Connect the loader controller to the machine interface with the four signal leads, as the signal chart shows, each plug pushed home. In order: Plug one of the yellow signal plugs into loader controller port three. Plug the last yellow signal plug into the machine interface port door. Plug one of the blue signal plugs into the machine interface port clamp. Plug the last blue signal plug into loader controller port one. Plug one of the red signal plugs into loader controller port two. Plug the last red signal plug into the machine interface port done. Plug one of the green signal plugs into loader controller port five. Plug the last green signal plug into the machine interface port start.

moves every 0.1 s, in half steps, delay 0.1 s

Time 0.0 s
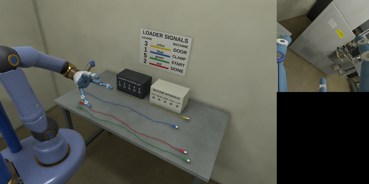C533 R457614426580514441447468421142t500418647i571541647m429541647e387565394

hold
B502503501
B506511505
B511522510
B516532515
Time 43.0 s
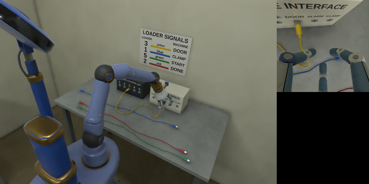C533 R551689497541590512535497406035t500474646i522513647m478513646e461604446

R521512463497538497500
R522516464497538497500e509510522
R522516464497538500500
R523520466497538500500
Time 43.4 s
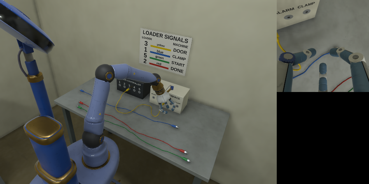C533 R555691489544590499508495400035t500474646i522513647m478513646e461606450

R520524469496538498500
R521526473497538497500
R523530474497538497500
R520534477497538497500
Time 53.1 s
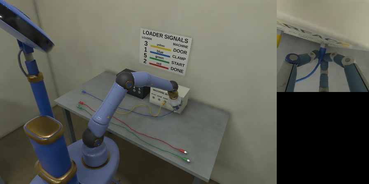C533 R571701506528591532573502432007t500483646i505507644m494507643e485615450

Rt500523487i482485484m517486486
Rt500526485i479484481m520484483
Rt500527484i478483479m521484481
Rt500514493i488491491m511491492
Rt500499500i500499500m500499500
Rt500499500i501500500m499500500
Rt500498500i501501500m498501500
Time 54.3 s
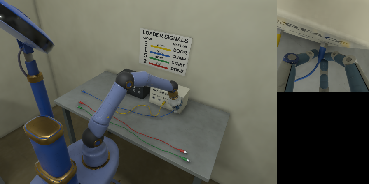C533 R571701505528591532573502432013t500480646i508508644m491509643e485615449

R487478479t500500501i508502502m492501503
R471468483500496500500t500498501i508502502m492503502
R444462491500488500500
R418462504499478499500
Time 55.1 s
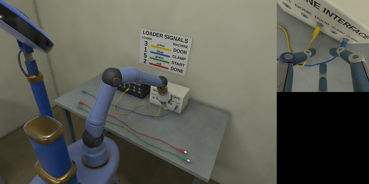C533 R548691505523590537585500447035t500474647i522513647m478513646e469604439

R393494536500470500500
R396494537501468499500
R396496537501468499500
R396498539501470501500
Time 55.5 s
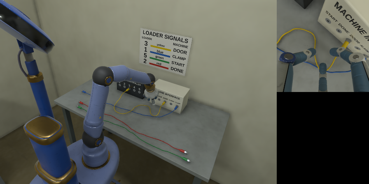C533 R526689513516589542594499466036t500474647i523513647m478513646e460601435

R394500541501470501500
R396500539501470499500
R396500539501470499500
R397500541501470499500
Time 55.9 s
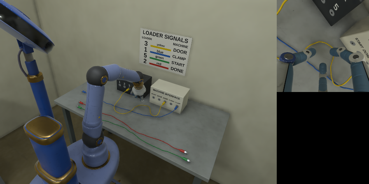C533 R504689521507589545599498487036t500474647i523513647m478513646e455600432

R397504541500468500500
R397504541500468500500
R398504542503470500500
R397504544503470500500
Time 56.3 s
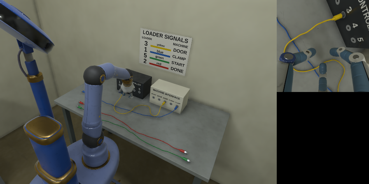C533 R482689530498589546600497509036t500474647i523513647m478513646e452600433

R397506544501470499500
R398506542501470499500
R398506542503470500500
R397508544503470500500
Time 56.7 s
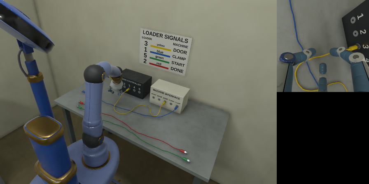C533 R460691539490588545595496530036t500474647i523513647m478513646e451600438

R397510544501468499500
R397510544501468499500
R398510542501470499500
R398512542503470500500e501522555
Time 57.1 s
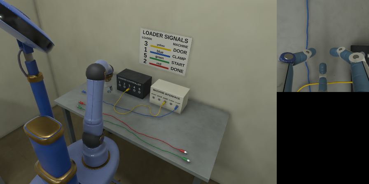C533 R439693548480588543586494551036t500474647i523513647m478513646e451603447

R400514544503470500500e499526559
R401516545503470500500e492530563
R398518545503470500500e485536564
R400522544504470499500e481542568
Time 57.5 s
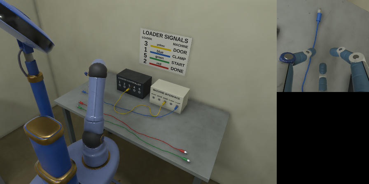C533 R418696558472588538573493568036t500474647i523513647m478513646e450608460

R403528544503470497500
R413534540501474499500
R429540534503478500500
R455534522503484500500
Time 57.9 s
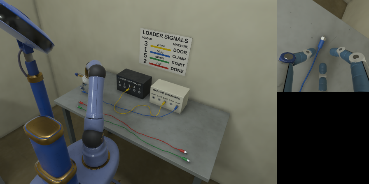C533 R397702567466588532557492582036t500474647i523513647m478513646e445618474

R480516510
hold
hold
hold
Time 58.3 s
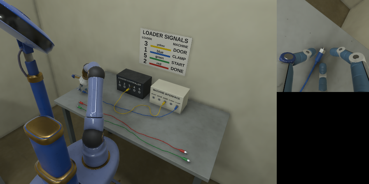C533 R391706570464588531551491586036t500474647i523513647m478513646e443623479

hold
hold
R501500501
hold
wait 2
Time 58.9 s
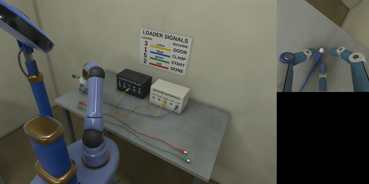C533 R391706570464588531551491585036t500474647i523513647m478513646e443623479

R508510503509500498500
R515522508517498492500
R514526506522498491500
R505524503517498492500
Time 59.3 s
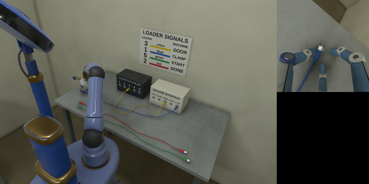C533 R393709571467587537550483585036t500474647i523513647m478513646e443622478

R503520500513498494500
R501516499512498495500t500503500i498499500m502499500
R501510499t500506500i496498500m504498500
R501508499i496498500
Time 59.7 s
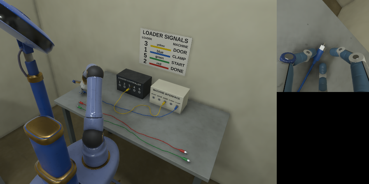C533 R394713571469584545548473583033t500476646i522512647m478513646e442621477

R500508500497500500500t500505500i496498500m504498500
R500508500494500503500t500504500i496498500m504498500
R503508503485500508500t500504500i496498500m504497500
R505510506477500513500t500503501i496497500
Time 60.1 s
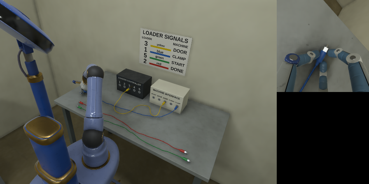C533 R394713571468584543548475584021t500484646i517510647m484511646e442621477

R504512507471500515500t500503499i493496497m504496498
R503512506469500517500t500514492i482489488m514489490
R501514504469500517500t500523485i472483478m524482481
R501512504471500515500t500525483i475482479m524480480
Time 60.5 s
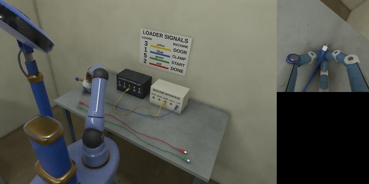C533 R394714572459587527550497586011t500485646i508509643m491511643e447628484

R500510503480500510500t500525484i484481486m518480484
Rt500524485i487481487
Ri487480486m516479485
R499506499
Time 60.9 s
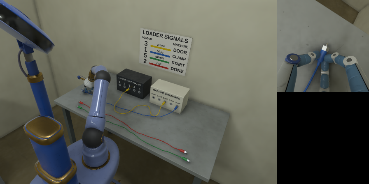C533 R394714572453587517550510586008t500485645i505509642m494510642e449634488

R499496499i488480487m515479486
R499482499
R499462499t500523486i492481490m512480488
R499452499t500519490i499484495m505483493
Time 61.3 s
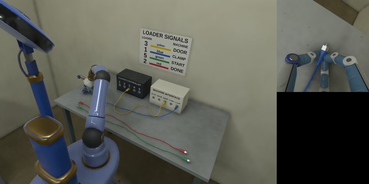C533 R394712572453587517550510586008t500485645i505508642m493509643e449633488

R499468499i500484495
R500488500t500522487m504483493
R500498500t500525485i501484496
hold
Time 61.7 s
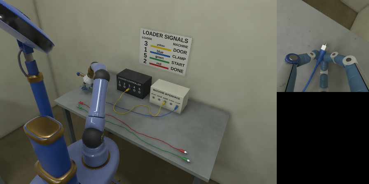C533 R394707572453587517550510586008t500483646i505507642m493508643e449631486

Rt500524486i502484496m503483494
hold
hold
R514486498500512500500
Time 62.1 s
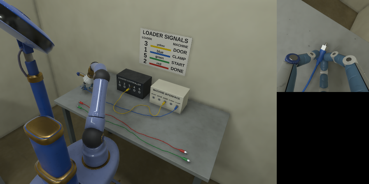C533 R394707572453587517550510586009t500483646i507507643m492508643e449631486

R526470496500526500500
R539464492500536497500t500524485m503483494
R543470491500538497500t500526483i499483494m504482492
R546474491500538497500t500528481i496482492m507480490
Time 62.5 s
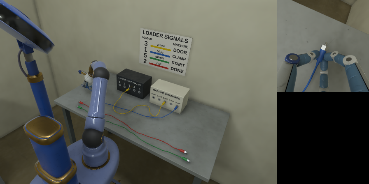C533 R400701571458587525566510575009t500484646i507507643m492508643e449625481

R547476490499536499500t499529481i494480490m510478488
R547480490497536497500i493479489m511478487
R550482490499538496500m510478487
R550486490500538497500i494479490m509478488
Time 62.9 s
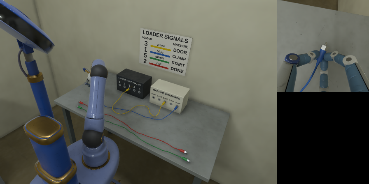C533 R410697569468588534583509554008t500484646i507507643m493508643e448617473

R550488490500538497500
R551490492499538496500t499529480i495478490m508477488
R550492490499538496500
R551494492500538497500
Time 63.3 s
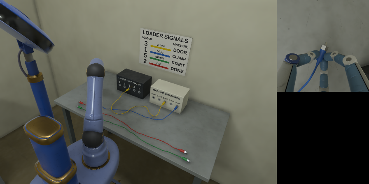C533 R421695567480589541595507530008t500483646i507507643m493508643e446612466

R551496492500536497500
R551496494500536497500
R551500494497538497500
R551500494497538497500
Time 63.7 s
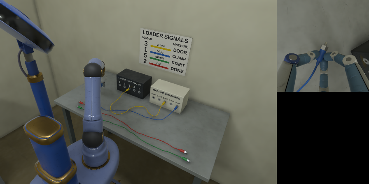C533 R432694566493589545600506503008t500483645i507507643m493507643e444609461

R551502497499538496500
R552504499500538497500
R551508500500538497500
R551512503499538496500
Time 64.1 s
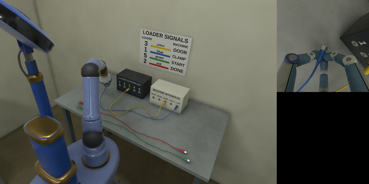C533 R444695565507590544597504476008t500483645i507507643m493507643e441609461

R548514506499538496500
R546516510500536497500t499528481i498481492m505480491
R545518514500534497500t499525484i500483494m503482493
R537524521500528497500t499522487i501485496m501484495
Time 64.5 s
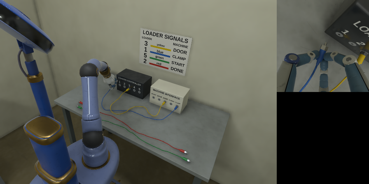C533 R454698566520590540587502451008t500483645i507507643m493508643e438611464

R528524523500518497500
R517516517t499524486
Rt499526484m502483494
hold
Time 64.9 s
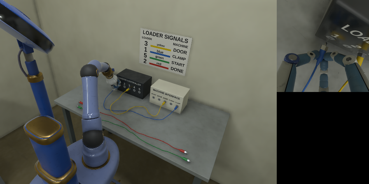C533 R460702570526589537581501442009t500483645i507507643m492508643e436616470

Rt499525485
R501498499500502500500
R507496505
R512494511499504501500
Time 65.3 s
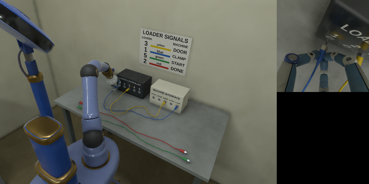C533 R460702570526589537581501441009t500483645i507507643m492508643e436616471

R512496513
R509496510
R505498509
R505498509t499526484i499484494m504482492
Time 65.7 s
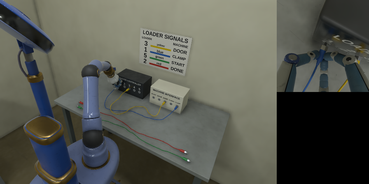C533 R462701572526590536580501440009t500483645i508506644m492508643e437617473

R508498512
R510498515t499527482i497482492m507480490
R510498515t499529481i494481491m510479488
R509498513t499529481i494480490m511478487
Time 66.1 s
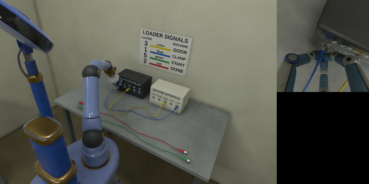C533 R463701574526590535580501440009t500484645i507507643m492508643e438619474

Rt499529481
Ri495479490
R503500500
R499500496t499529480i497479491m510477487
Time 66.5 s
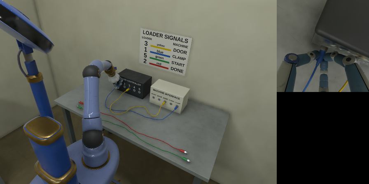C533 R463701574526590535580501440008t500484645i507507643m492508643e438619475

R499500496
Rt499528482i498481492m506479490
Rt499522487i501485495m502484494
hold
